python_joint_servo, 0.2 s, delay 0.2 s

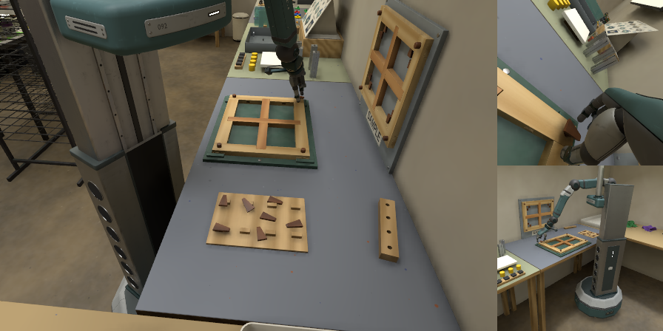R joints -85 87 68 -15 -24, 114 642 851, 25 7 -96, -25 97 1, 30, tips 15 16 125, 15 79 125, 6 43 74. Torso joints 900. Base. Camera 586 -389 1366, -45 65 -62, 82 58 1
arm.servo_j([-1.486, 1.525, 1.185, -0.266, -0.423])
arm.gripper.move(0.030)
arm.move_thumb(0.015, 0.016, 0.125)
arm.move_index(0.015, 0.079, 0.125)
arm.move_middle(0.006, 0.043, 0.074)
torso.move(0.900)
base.move(0.000, 0.000, 0.000)

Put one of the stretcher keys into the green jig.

arm.servo_j([-1.486, 1.525, 1.186, -0.267, -0.424])
arm.gripper.move(0.016)
arm.move_thumb(0.015, 0.024, 0.125)
arm.move_index(0.015, 0.067, 0.125)
arm.move_middle(0.006, 0.044, 0.073)
base.move(0.000, 0.000, -0.001)
